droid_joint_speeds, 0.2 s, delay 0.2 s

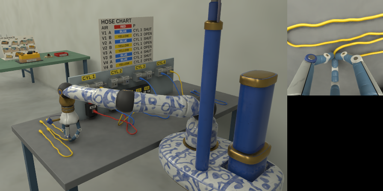R joints -64 79 -78 51 74 88 55, 539 401 19, 0 0 -100, 76 -65 0, 3, tips 0 -11 143, 7 5 143, -9 4 143. Torso joints 507. Base. Camera -561 889 647, 71 -62 -33, -66 -75 0

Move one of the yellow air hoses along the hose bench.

[-0.26, -0.20, -0.05, 0.44, -0.12, 0.03, -0.30, 0.94, 0.000, 0.000, 0.000, 0.000, 0.000, 0.000, 0.000, 0.000, 0.000, 0.000, 0.000, 0.000, 0.00]
